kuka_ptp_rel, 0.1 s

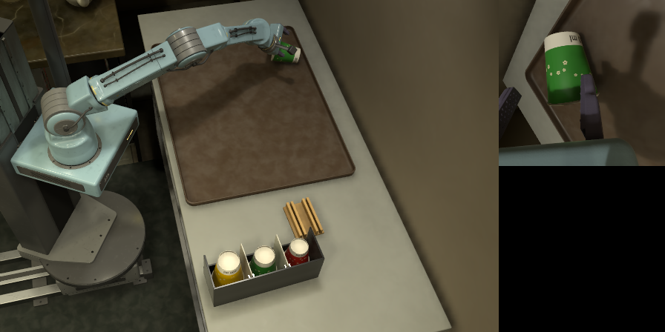R joints -34 64 32 62 -67 31 -98, 580 591 911, 42 47 -78, 7 -87 -49, 72. Torso joints 525. Base. Camera 831 -904 2335, -12 56 -82, 96 29 5

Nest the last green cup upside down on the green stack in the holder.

PTP_REL {A1 -0.45, A2 2.23, A3 0.14, A4 -2.59, A5 0.04, A6 -0.09, A7 -1.23}
